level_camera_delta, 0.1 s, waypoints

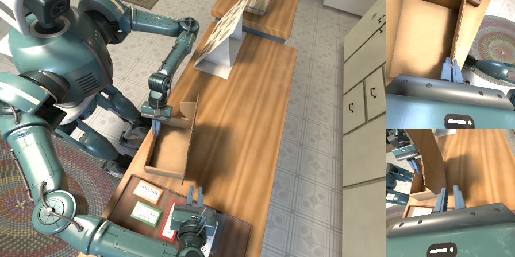R 60 601 102, 12 55 83, 99 1 -15, 16. L -91 716 353, -9 87 -49, -99 0 16, 3. Base. Camera 762, 8 88 46, 100 -9 0

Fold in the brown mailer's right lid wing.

R484500517500500500507 L500499500500500500498 B500500500
